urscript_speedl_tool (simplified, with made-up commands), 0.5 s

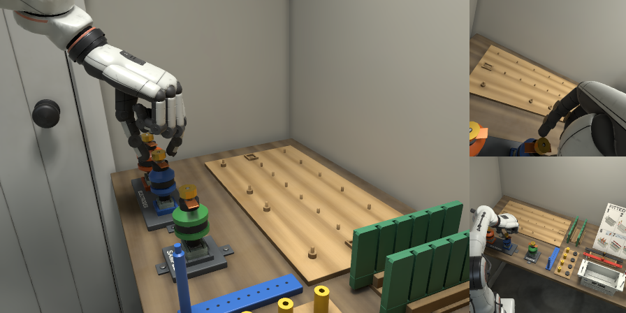R -153 241 647, 1 100 1, 100 -1 3, 13, tips 13 42 177, 31 90 179, 10 63 100, -14 58 89, -31 58 79. Camera 1228, -2 38 93, 100 5 0

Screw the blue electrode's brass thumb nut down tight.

speedl(in_tool([0.000, 0.000, 0.000, 0.00, 0.00, 0.00]), a=5)
rq_move(254)
set_thumb([0.012, 0.033, -0.003])
set_index([-0.004, -0.034, -0.006])
set_middle([0.000, 0.000, 0.000])
set_ring([0.000, 0.000, 0.000])
set_little([0.000, 0.000, 0.000])
